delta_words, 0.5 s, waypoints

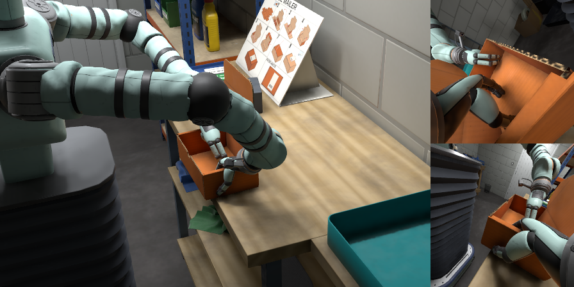R -45 780 1165, -41 91 -9, -33 -5 94, 5, tips 16 32 103, 19 49 105, 3 50 104. L -47 784 1324, 23 97 5, -32 3 95, 48, tips 11 -8 104, 16 -69 105, 4 -70 105. Base. Camera 1659, -3 49 87, 100 7 0

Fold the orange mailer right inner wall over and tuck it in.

R left 1 down 8 near 2 tipaway 0 open 18t499488501i500511500m500511500 L down 9 away 1 tipaway 0 close 1t503498501i501499500m500500500 B500500500
